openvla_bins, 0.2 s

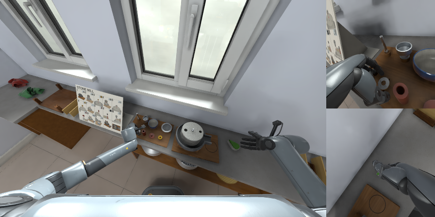R 456 174 640, -64 -1 77, 68 46 57, 9, tips 71 87 86, 30 109 119, 6 116 126, -18 110 120. L -198 174 838, 24 53 81, 58 60 -56, 27, tips 16 -17 124, 26 -76 125, 6 -44 75, -13 -40 67. Base. Head 0 50. Camera 782, 0 -64 -77

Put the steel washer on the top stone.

128 128 128 128 128 128 25 128 128 128 128 128 128 128 128 128 128 128 128 128 129 130 128 128 128 72 128 128 128 128 128 128 128 128 128 128 128 128 128 128 128 128 128
